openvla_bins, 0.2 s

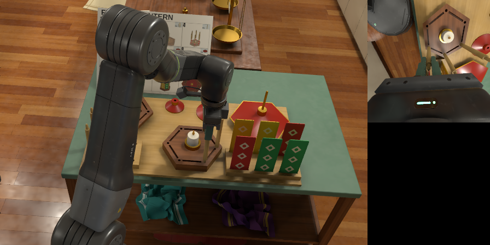R 72 32 1197, -6 71 71, 4 -71 71, 13. Base. Camera 1039, 6 -70 -71

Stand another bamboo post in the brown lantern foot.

128 134 133 128 128 128 0 128 128 128
